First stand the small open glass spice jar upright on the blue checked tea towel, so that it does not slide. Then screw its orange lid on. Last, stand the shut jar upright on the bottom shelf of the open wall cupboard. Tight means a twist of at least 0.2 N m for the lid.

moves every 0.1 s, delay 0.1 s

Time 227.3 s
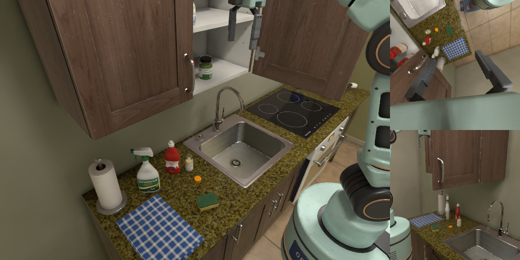C536 R531546411500600500549500413080e599530364

hold
R500508501
R500522503500501501500
R500540505499503501500
R500554507499504502500
R499563509499505502500
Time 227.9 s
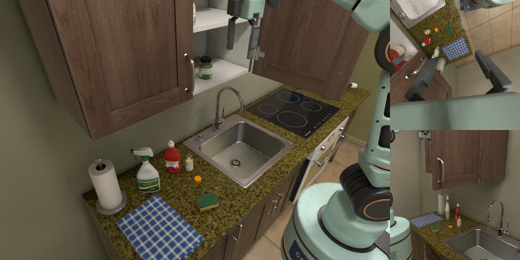C536 R531557413499600499547500412080e604529363

R499567510499505502500
R499569509499505502500
R499569509499505502500
R499569509499504502500
R499568510499505502500
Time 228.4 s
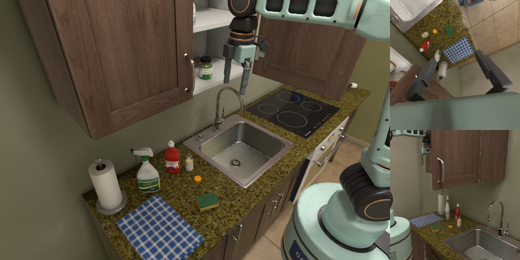C536 R531586417496600498541500409080e609528363

R499569510500505502500
R499569510500505502500
R499569509500505502500
R499568510499505503500
R498568511499505503500
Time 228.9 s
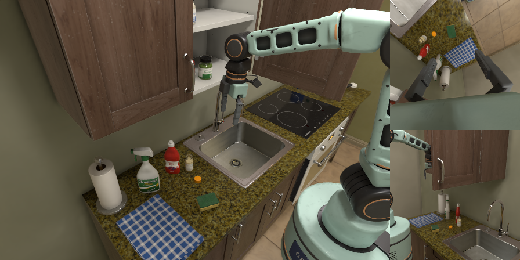C536 R530616421493600497534500406080e603530364

R498568512499505503500
R497567514500505502500
R495567516500505502500
R493566519500505503500
R491565521500505503497
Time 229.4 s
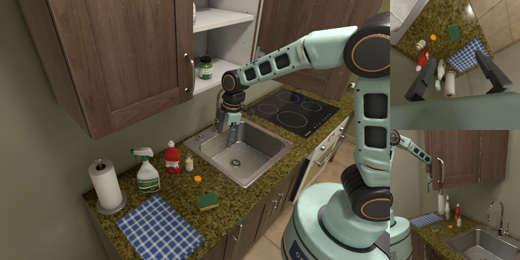C536 R528645427490599497527500404080e588535370

R489563526500505503500
R487561529499505503496
R484559533499505504500
R481556537499505504500
R478551542500505504500
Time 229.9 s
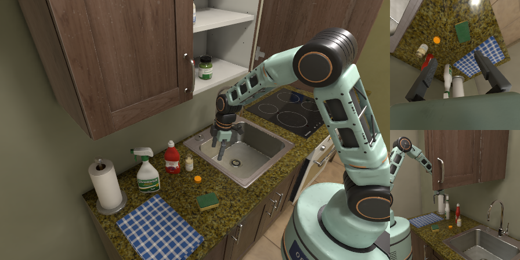C536 R522671439485599496520500402076e571547384

R475546546500505504495
R472541549500505504500
R470537552500505505500
R468533554500505505500
R468532555500505505495e480551538
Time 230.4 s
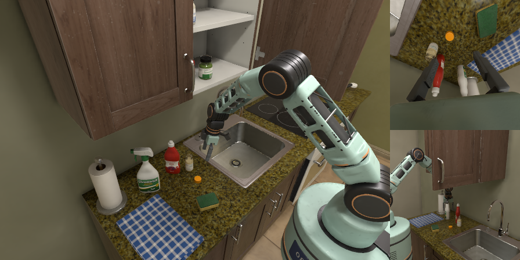C536 R511689460479598497512500401071e559566403

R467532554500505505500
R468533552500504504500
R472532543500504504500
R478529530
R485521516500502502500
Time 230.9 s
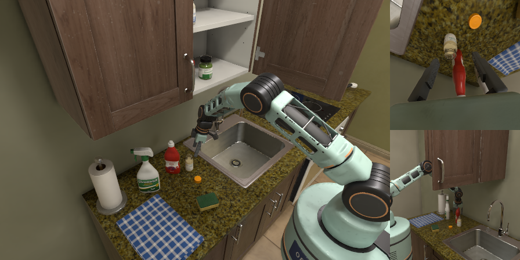C536 R499704480474597498506500400066e553588416

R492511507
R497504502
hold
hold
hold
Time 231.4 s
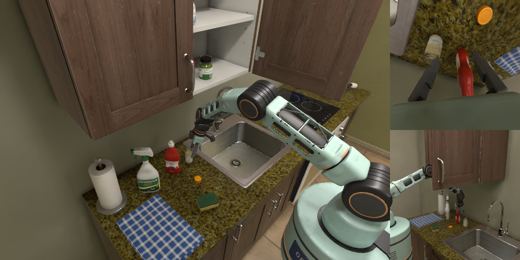C536 R497707482473596498505500400066e552592418

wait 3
R499500513
R498501526
R497504539
R495509541
R493520532
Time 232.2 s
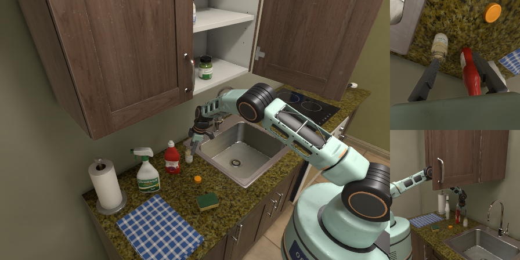C536 R497707489473596498505500400066e553597422

R490532520
R488541509
R487544503501500500492
R489540500
R491533499
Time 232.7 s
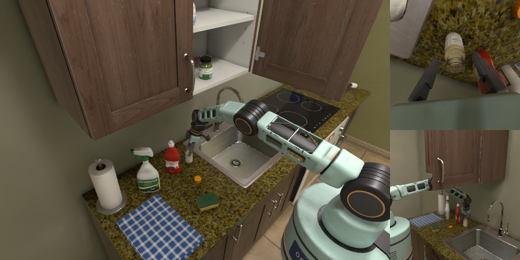C536 R493720497474596498505499400066e553617428

R494520500
hold
R500502500
R501500500500500501460
R501500500500500501460
